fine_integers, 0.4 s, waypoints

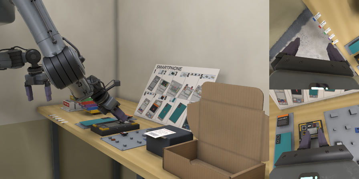R 497 -139 877, 71 -2 -71, -3 -100 0, 27. L 273 243 928, 12 3 -99, 59 -81 5, 94. Base. Camera -178 -1126 1180, 60 79 -15, 80 -60 0
49651,-13877,87679,28940,-450,11961,2744,27299,24335,92821,29723,9742,1995,9400,0,0,0

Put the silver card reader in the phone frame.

49648,-13872,87080,28946,-454,11966,2600,27298,24357,92827,29731,9746,2002,9400,-5,13,1
